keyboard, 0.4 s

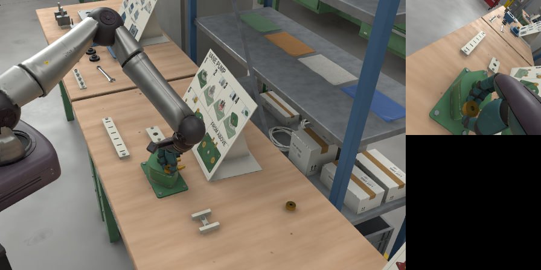R -97 845 991, 0 100 -1, -50 0 87, 22, tips 17 28 125, 24 65 126, 6 64 125, -10 42 56, -22 42 51. Base. Camera 927, 0 59 81, 100 -1 0

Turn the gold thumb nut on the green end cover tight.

> d1 r1 e46 x15 thumb -1 0 -1 index -1 -1 0 ring 0 2 -1
